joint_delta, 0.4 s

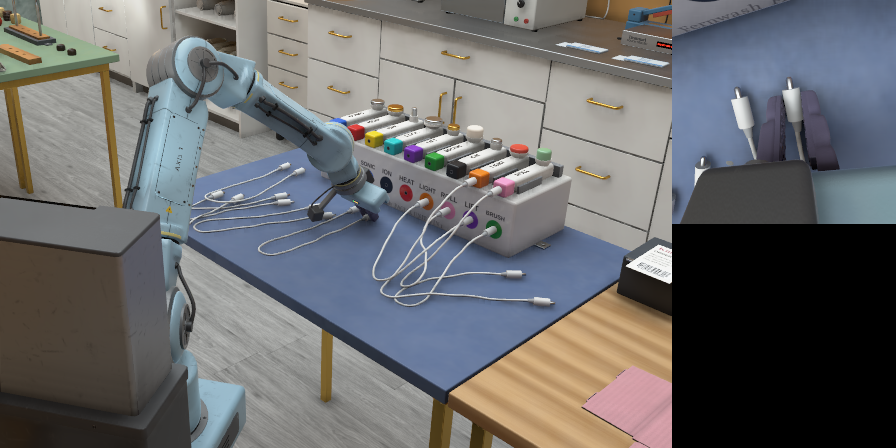R joints -13 39 -46 104 50 26 -39, 615 -217 16, 44 -30 -85, -57 -82 0, 14. Torso joints 343. Camera -834 -489 706, 88 20 -44, 24 -97 2

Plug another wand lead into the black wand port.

R501500501500501499500486
